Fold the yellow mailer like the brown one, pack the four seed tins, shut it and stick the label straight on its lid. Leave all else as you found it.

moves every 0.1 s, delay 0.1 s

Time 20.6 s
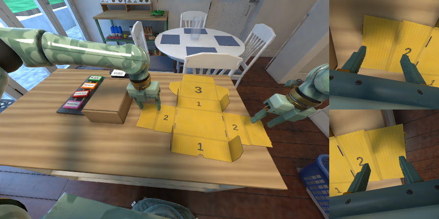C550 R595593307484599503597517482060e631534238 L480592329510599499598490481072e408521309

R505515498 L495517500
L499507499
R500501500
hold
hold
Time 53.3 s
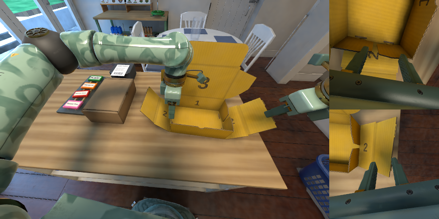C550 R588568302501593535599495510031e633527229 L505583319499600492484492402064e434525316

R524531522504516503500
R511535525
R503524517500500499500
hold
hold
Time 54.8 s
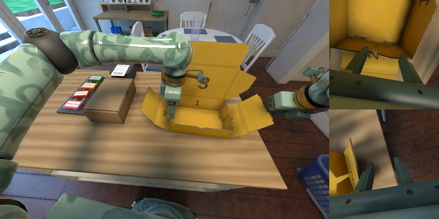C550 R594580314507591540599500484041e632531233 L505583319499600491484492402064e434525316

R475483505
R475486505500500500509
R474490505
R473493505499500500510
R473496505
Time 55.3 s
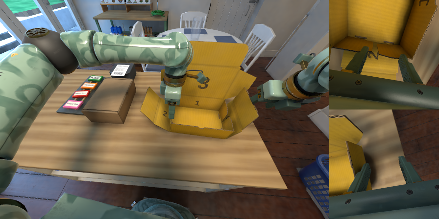C550 R581572316507591541599500484060e628527243 L505583319499600491484492402064e435525316

R473499506500500501507
R474502505
R475506505e488494519
R477509504
R480511504
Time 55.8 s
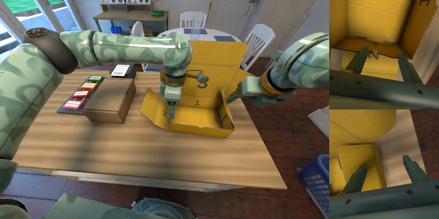C550 R567572318507591540599500483076e622523255 L505583319499600492484492402063e434525316

R483514504
R487517503
R491519502
R494520502
R495522501
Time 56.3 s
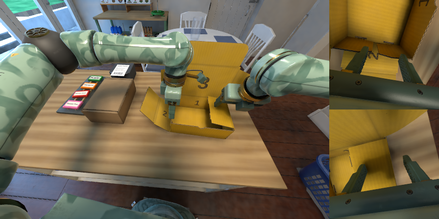C550 R559579320506591540599500483076e618525262 L505583319499600492484492402064e435525316

R497522501500500500490
R499521501
R502520501500500500489
R504520500
R505518500500500499490
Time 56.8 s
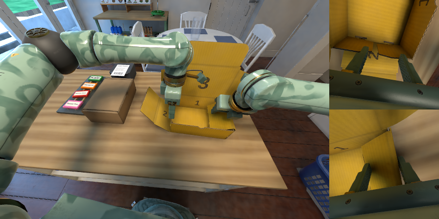C550 R558590320506591540599501483055e617532263 L505583319500600492484492402063e435525316

R505516500
R505511500499500500491
R506505500
R506500500500500500485
R505497500
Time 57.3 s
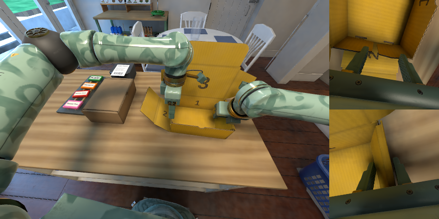C550 R560597319506592540599500483037e618536262 L505583319500600492484492402063e435525316

R505498500
R504499500
R503499500500500499490
R502500501500500499490
R501500501500500499490
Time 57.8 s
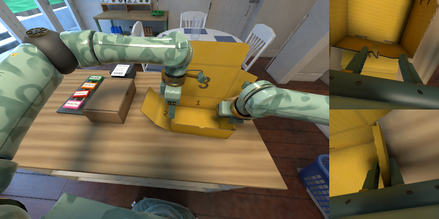C550 R562596319506591540599501483019e620536260 L505583320499600491484492402064e435525316

hold
hold
hold
R499502501500499499510
R498503501
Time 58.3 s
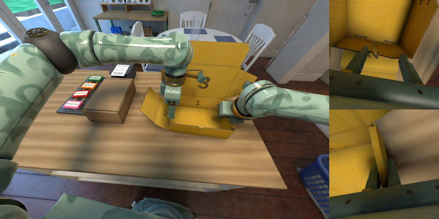C550 R562596319506591540599501483014e620536260 L505583320499600491484491402064e434525316

R499503501
hold
R501500501
R500498501500500500490
R501497500
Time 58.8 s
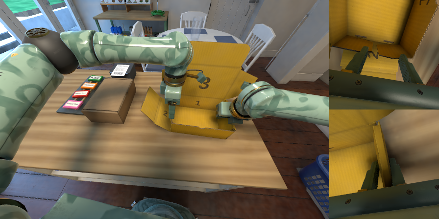C550 R561596319506591540599500484024e619536261 L505583319500600491484491402064e435525316

R501497500 L500508501500500501500
L500508501
hold
R500500500499500499492
hold
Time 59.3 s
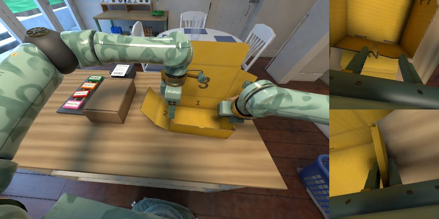C550 R562595319506591540599501484017e620536260 L505583319499600491484491402064e435525316

R498500500500500500500
hold
R498500501500500500496
hold
hold
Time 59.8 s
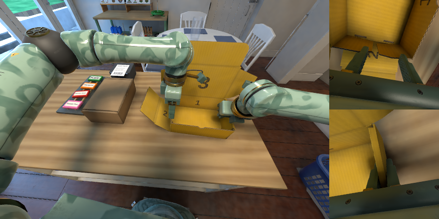C550 R562595319507591540599500483011e619535260 L505583319499600491484491402064e435525316

hold
R497511500
R497520500
R498522500
R498523500
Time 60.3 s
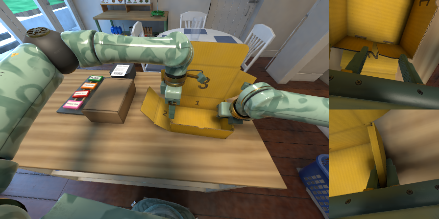C550 R562598320507591541599500483010e619537261 L505583320499600491484491402064e435525316

R498519501
hold
hold
R498516502
R498510502
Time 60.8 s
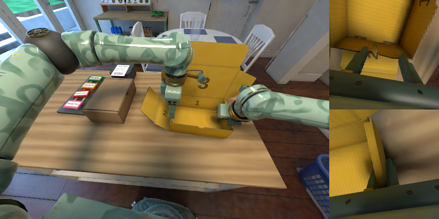C550 R562600319507592539599500483010e619538261 L505583320499600492484491402064e435525316

R498504502
R498503502
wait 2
R498504503
R498507503
R498513502
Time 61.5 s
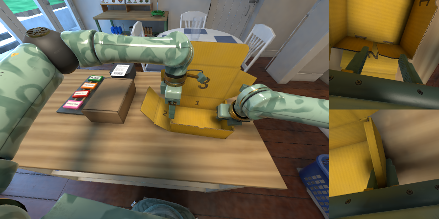C550 R562599319506592538599500483010e619538261 L505583320499600491484491402063e435525316

R498518502
R498520502
hold
hold
hold
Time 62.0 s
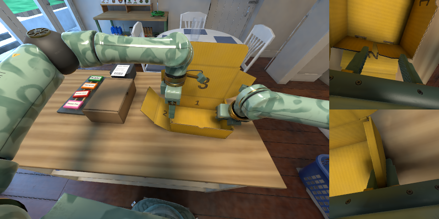C550 R562600319506592538599500483010e619538261 L505583320499600492484491402063e435525316

hold
hold
hold
hold
hold
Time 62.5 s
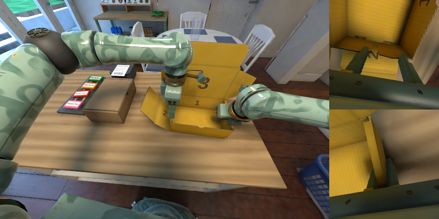C550 R562600319506592538599500483010e619538261 L505583320499600492484491402063e435525316

R498517503
R498511503
R498504503
R498502503
R498502503
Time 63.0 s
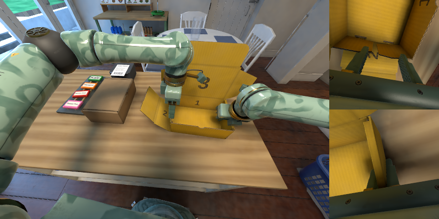C550 R562599319506593537599500483010e619538261 L505583320499600491484491402063e435525316

hold
hold
L498487494500498500500
L497467488501494499467
L494460489504483496500
L488467494506472494500
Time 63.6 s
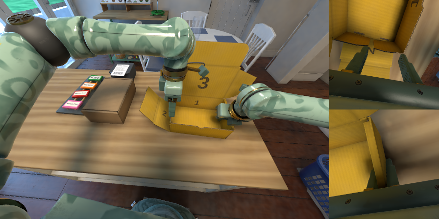C550 R562599319506592538599500484010e619537260 L504574316501600493492493401048e433519314

L478480501507467494500
L470491506507467494500
L467497509507467493500
L465499511507466493500
L464500511507467494500
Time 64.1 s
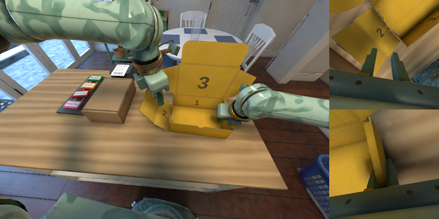C550 R562599319506592538599500484010e619538260 L490566318513598512551504414030e414509308

L464501511507467494500
L465502512507466494500
L466505513507467494500
L474514516507467494500
L484523520506469494500
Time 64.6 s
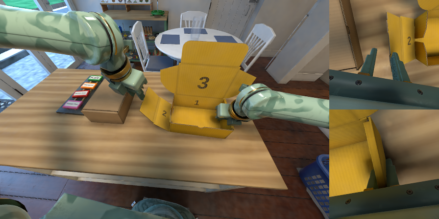C550 R562599319506592538599500484010e619538261 L472568325511594533592503461030e396508298

L494532523504481496500
L500535522
L502523513
L501508504
hold
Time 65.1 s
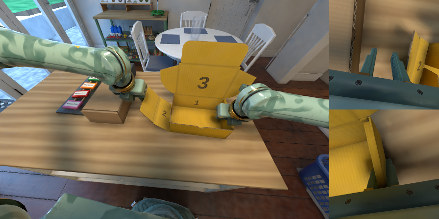C550 R562599319506592538599500484010e619538260 L469581334507591540599499483030e396515301

hold
L504499500500500500505
L507497500
L510496499
L513495498500500500505
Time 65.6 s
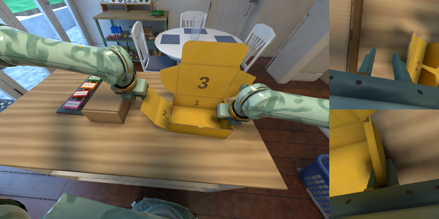C550 R562599319506592538599500484010e619538261 L471581334507591540599499483035e397515302

L517489497
L521484496500500500510
L524483495
L525485496500500500510
L525488496
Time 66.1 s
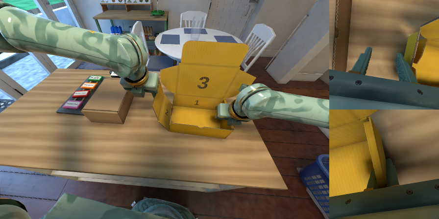C550 R562599319506592538599500484010e619538261 L482574332507591540599499484060e407509305

L526490495500500500510
L527493495
L528497495500500500507
L527501496
L526504496
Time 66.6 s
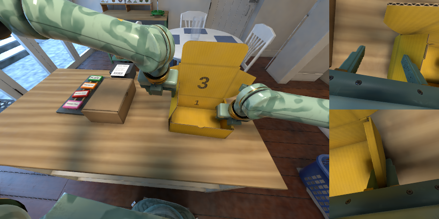C550 R562599319506592538599500484010e619538261 L496570330507591540599500484077e421503308

L523507496
L521509496
L517511496
L514514497
L511517498
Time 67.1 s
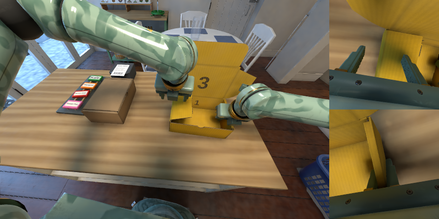C550 R562599319506592538599500484010e619538261 L507575328507591540599500484076e434504310

L508519498
L506521498
L504522499500501500489
L501521499
L499519500500500500482
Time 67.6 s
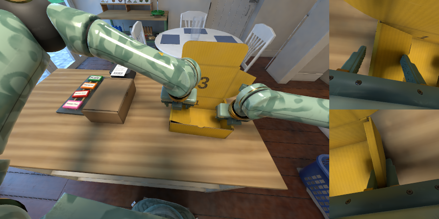C550 R562599319506592538599500484010e619538261 L511586328507591541599500483065e440511312

L497518500
L496518501500500500490
L495516501
L495514500499500500491
L494508500
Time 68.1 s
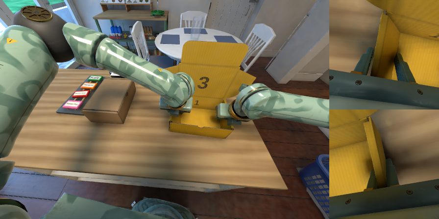C550 R562599319506592538599500484010e619538261 L509595328507591540599499483036e440517314

L494501501500500500485
L494498501
L495497501501500501490
L496496501501500501490
L498496501500500501490
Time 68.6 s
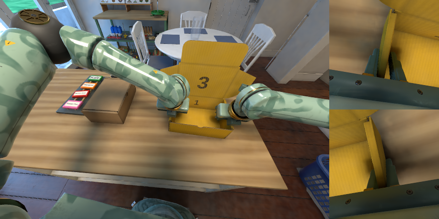C550 R561599319506592538599501484010e619538261 L507595328508591540599499484020e437518314

L499497501500500501491
hold
L500498500
hold
L500499500501500501494
L500500500501500501511
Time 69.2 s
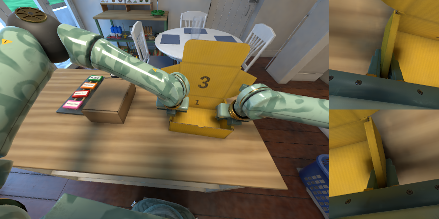C550 R561599319505592539599501484010e619538260 L507595328507591540599499484014e437517314

L502502499500501500500
L501504499
L500504500
L500502500
L500499499
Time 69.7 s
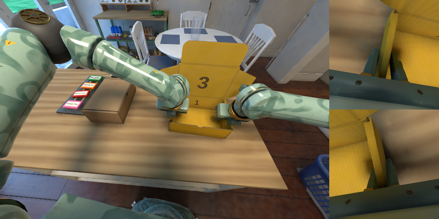C550 R561599319506592538599501483010e619538261 L507596328507591540599500483025e438518314

L500497499500500500489
L500496500
L500497500
L500498500
hold
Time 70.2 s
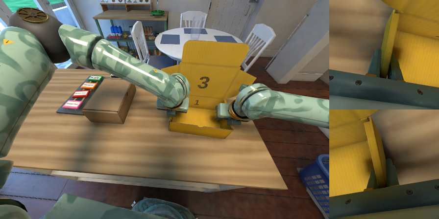C550 R561599319506592538599501483010e619538261 L507595328507591540599500483014e437517314

L500499500500500500495
hold
hold
hold
R500504502 L501510499
R499506504 L501520499
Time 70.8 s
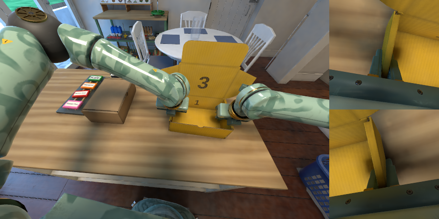C550 R562599319506592538599500483010e619538261 L506595328507591540599500483010e437517314

R499511504 L501524499499500500496
R500515504502499500500 L502520500
R500516503 L502517500500501499508
hold
L502517501
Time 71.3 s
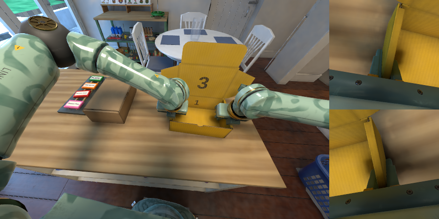C550 R562600320507592539599500483010e619539262 L507599329506592540599500484010e438521316

L502515501
R500510503 L502509502
R500504503 L502504502
R500503504 L502502502
hold
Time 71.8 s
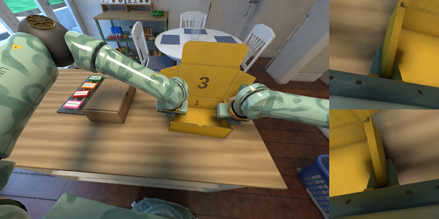C550 R562599319507592538599500483010e619538261 L506599328506592538599500484010e438520315

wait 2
R499504502
R500506502
R500512502
R500518502
R500520502
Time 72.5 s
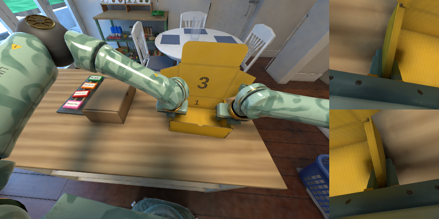C550 R562599320506592538599500484010e619538261 L506599329506592539599500484010e438520315

hold
R500519502
hold
hold
hold
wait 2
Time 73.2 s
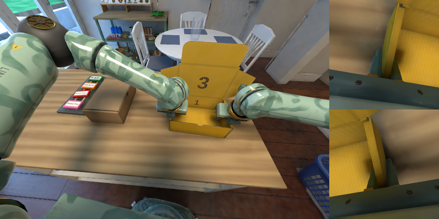C550 R562600320506592538599500484010e619538262 L506599329506592539599500484010e438520315

hold
R500517502
R500510502
R500504502
R499502503
R499502503
hold
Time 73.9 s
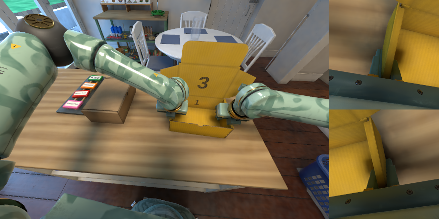C550 R562599319506592538599500484010e619538261 L506598328506592539599500484010e438520315

hold
R497502514 L500503513502501499507
R495502526 L498504525
R493503531e486500516 L496504531
R493502531 L496504531
R493503530 L496504531
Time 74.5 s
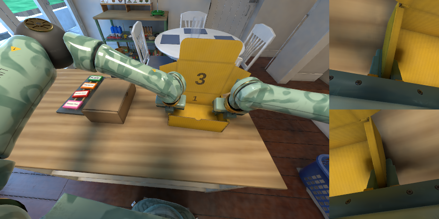C550 R560599328506592538599500484010e615538266 L505599336506592539599500484010e435522315

R493503530 L496504530
R493503528 L497504528
R494503524 L497504524
R495503515 L499504515
hold
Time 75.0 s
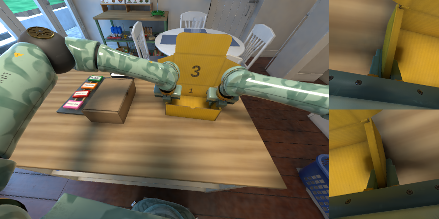C550 R558600342506592538599500484010e608539273 L502599351506592539599500484010e433525316

L502504502
R498503502
R498502502502500500510 L502504502501501499510
R498501502 L502502502
R499496501 L501496501
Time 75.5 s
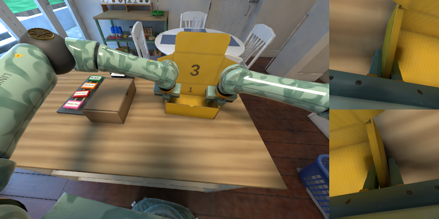C550 R557599343506592539599500484020e607539274 L502599352507592539599500483020e433525316

R499474498 L499474499
R499449495501499499521 L498449495501500500540
R502438491500497499500 L493437493501500500540
R506442491498492499500 L484443495500500500540
R514455491495481496500 L465462499500500500540
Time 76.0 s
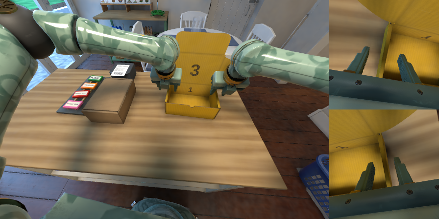C550 R558578341505592540599500488041e609529272 L500577350508591541599499483074e429515313

R523467489492471494500 L447481503
R530476488491466494500 L437494505500499501500
R535480488491464494500 L435499508
R537483487491465494500 L437500514500498500500
R537483488491465493500 L438500520
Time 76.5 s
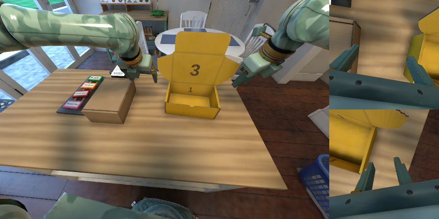C550 R572562335495596527589492544041e616523264 L471569353507591541599499484100e404512305

R535480491491465493500 L440501526
R532476497490465493500 L443501530501498501500e475512484
R523472507490465493500 L443500532e481508486
R512469517491466493500 L444500532
R503467523493472494500 L443500531501498500500
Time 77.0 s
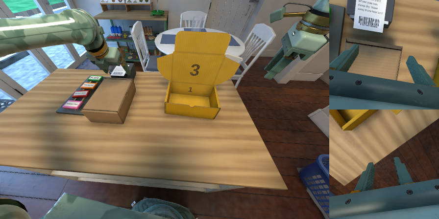C550 R588549334496600507542496591041e614519264 L439569368506591541599499486100e386519295

R499470524495480495500 L444500531
R499482515498489497500 L444500531502498501500
L445499532
R501499500500500499500 L445500531501499500500
L448506529501498500500
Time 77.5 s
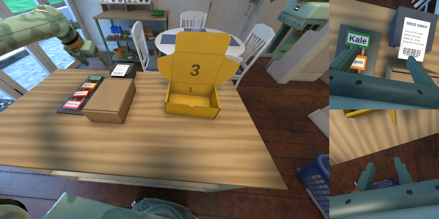C550 R589540342500600500517500599041e599511275 L409570385506590543599499488100e383524293

L464524521e510510510
L483537511e506513507
L494527504
L499510500
hold
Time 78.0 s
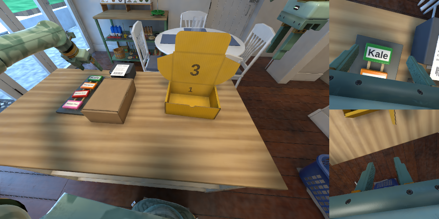C550 R588539342500600500517500598041e599511275 L395581393505590543599499490100e387529297

L501499499501500500500
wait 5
L500499499
hold
hold
hold
L496516501
